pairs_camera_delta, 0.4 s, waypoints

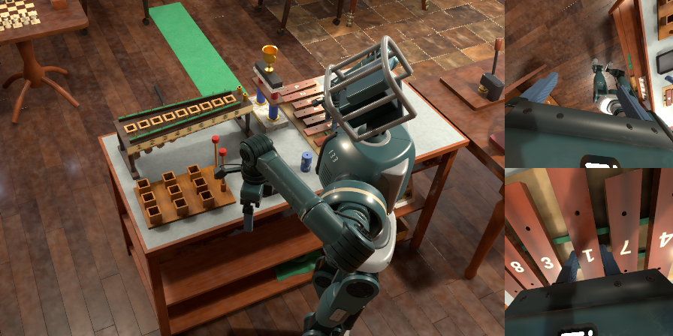R 335 -184 2369, -3 70 71, -43 -65 63, 39. L 4 104 1394, -2 70 71, 23 -69 69, 110. Base. Camera 1577, 2 -70 -71

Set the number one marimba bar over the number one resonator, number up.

R: position x=+3 y=-99 z=-104 rotation rx=+0.0 ry=-0.1 rz=+0.1 grip=-9 | base forward=+0 left=+0 turn_left=+0.0
